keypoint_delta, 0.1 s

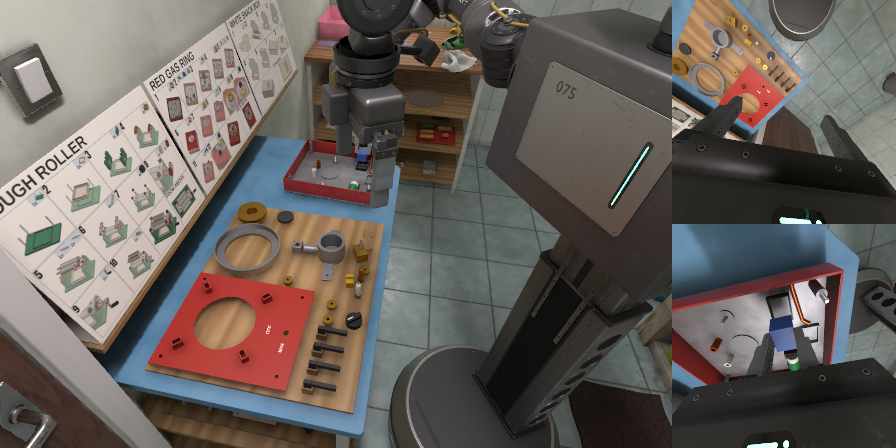R 89 693 1089, -6 98 -21, 97 1 -24, 29. L 32 292 413, 0 100 0, 33 0 -94, 110. Base. Camera 779, 0 69 73, 100 0 0

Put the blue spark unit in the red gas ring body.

R501516509528501494472500507 L500500500 B500500500
